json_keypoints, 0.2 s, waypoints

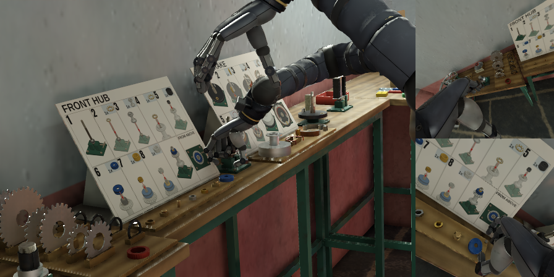R 563 -220 891, 5 11 -99, 92 -39 0, 27, tips 16 17 110, 16 76 109, 7 43 73, -10 40 65, -21 39 59. L 465 353 1190, 0 0 -100, -100 0 0, 96, tips 15 12 123, 21 -106 124, 4 -106 125, -13 -107 122, -28 -104 102. Base. Camera 362 1483 1353, 14 -97 -22, -99 -13 -7
{"right": {"points": [556.8, -233.3, 1010.2, 541.0, -211.0, 891.0, 584.4, -229.6, 891.2], "thumb": [15.6, 17.5, 109.9], "index": [15.9, 76.0, 109.5], "middle": [6.6, 43.4, 73.4], "ring": [-10.1, 39.9, 65.4], "little": [-21.3, 38.9, 59.2]}, "left": {"points": [465.0, 353.2, 1309.6, 407.0, 353.1, 1189.7, 523.0, 353.2, 1189.6], "thumb": [15.1, 12.0, 123.1], "index": [21.1, -105.7, 124.2], "middle": [4.0, -106.2, 125.3], "ring": [-12.5, -106.9, 121.5], "little": [-28.1, -104.4, 102.2]}, "base": [0.0, 0.0, 0.000]}

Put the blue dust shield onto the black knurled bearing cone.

{"right": {"points": [556.6, -225.2, 999.1, 543.3, -203.9, 879.9, 582.2, -220.5, 880.1], "thumb": [15.6, 15.5, 106.9], "index": [15.9, 78.0, 107.5], "middle": [6.6, 43.4, 74.4], "ring": [-10.1, 39.9, 66.4], "little": [-21.3, 38.9, 60.2]}, "left": {"points": [464.5, 353.0, 1309.9, 406.5, 353.0, 1189.9, 522.5, 353.0, 1189.9]}}
